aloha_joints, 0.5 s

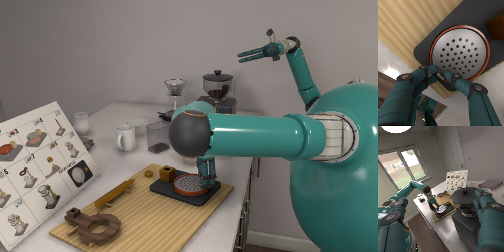R joints 47 52 23 114 -62 75 -89, 400 -195 392, 26 96 -7, 92 -27 -30, 126, tips 0 -75 146, 12 74 147, -12 74 147. L joints 89 82 -75 130 -84 81 29, 348 243 58, 0 1 -100, 78 -62 -1, 12, tips 0 15 145, 12 -13 146, -12 -15 147. Torso joints 477. Base. Camera -140 994 579, 55 -76 -35, -81 -58 -1
[1.548, 1.430, -1.315, 2.275, -1.461, 1.422, 0.514, 0.09, 0.000, 0.015, 0.145, 0.012, -0.013, 0.146, -0.012, -0.015, 0.147, 0.820, 0.903, 0.395, 1.992, -1.088, 1.314, -1.551, 1.00, 0.000, -0.075, 0.146, 0.012, 0.074, 0.147, -0.012, 0.074, 0.147, 0.477, 0.000, 0.000, 0.000]

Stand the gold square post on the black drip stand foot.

[1.641, 1.336, -1.291, 2.127, -1.431, 1.564, 0.572, 0.39, 0.000, 0.034, 0.145, 0.012, -0.033, 0.146, -0.012, -0.033, 0.147, 0.820, 0.902, 0.394, 1.989, -1.088, 1.315, -1.553, 1.00, 0.000, -0.075, 0.146, 0.012, 0.074, 0.147, -0.012, 0.074, 0.147, 0.477, 0.000, 0.000, 0.000]
